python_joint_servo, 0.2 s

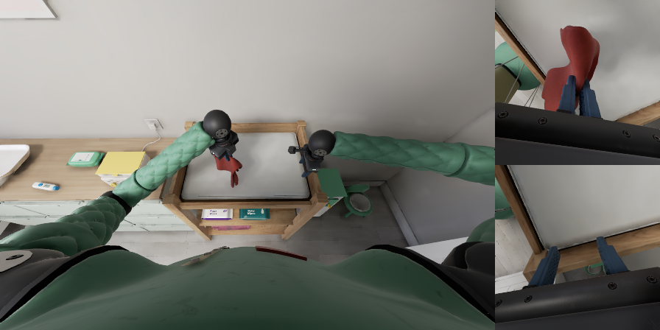R joints 60 63 -88 133 55 -79 -18, 537 -258 1022, 14 0 -99, 99 1 14, 58. L joints 31 31 -47 131 46 -114 117, 554 78 1088, 11 -7 -99, 76 -64 13, 8. Torso joints 912. Base. Head 0 56. Camera 133 -3 1658, 55 0 -83, 0 -100 0
right.servo_j([1.049, 1.107, -1.533, 2.315, 0.967, -1.373, -0.320])
right.gripper.move(0.058)
left.servo_j([0.542, 0.540, -0.812, 2.282, 0.806, -1.992, 2.043])
left.gripper.move(0.008)
torso.move(0.912)
base.move(0.000, 0.000, 0.000)
head.move(-0.003, 0.977)

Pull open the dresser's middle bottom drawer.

right.servo_j([1.037, 1.120, -1.537, 2.334, 0.916, -1.358, -0.303])
left.servo_j([0.618, 0.604, -0.865, 2.269, 0.923, -1.955, 1.994])
left.gripper.move(0.007)
